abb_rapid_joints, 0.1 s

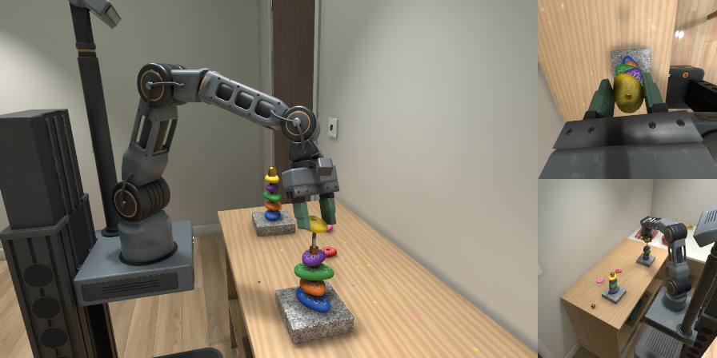R joints 37 17 94 -19 56 -126, 431 -341 1033, 5 -37 -93, -99 -13 0, 44. Torso joints 435. Base. Camera 214 -891 1294, 21 93 -29, 97 -23 -2
MoveAbsJ [36.9,16.5,93.6,-18.7,55.7,-125.9], vmax, fine, tool0;
g_MoveTo 44.2;
Set_torso [435.5];
Set_base [0.0,0.0,0.0];

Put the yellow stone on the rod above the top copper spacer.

MoveAbsJ [37.2,17.3,94.9,-19.3,53.6,-125.3], vmax, fine, tool0;
g_MoveTo 34.3;
